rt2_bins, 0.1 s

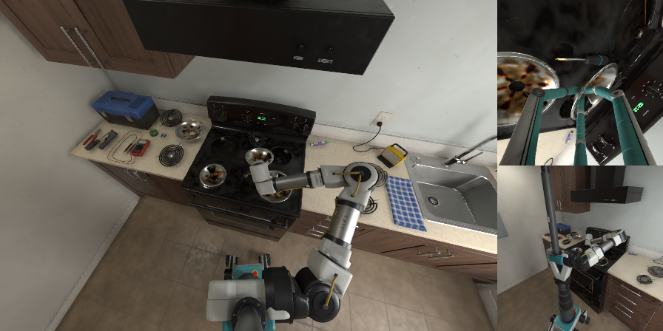R 640 -79 114, 63 -6 -78, 77 -7 63, 0, tips 0 -8 199, 5 3 199, -3 4 199. Base. Head -1 56. Camera 78 -6 957, 56 -1 -83, -2 -100 0

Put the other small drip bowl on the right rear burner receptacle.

0 135 107 126 127 127 143 247 128 128 128 128 128 128 128 128 128 128 128 128 128 128
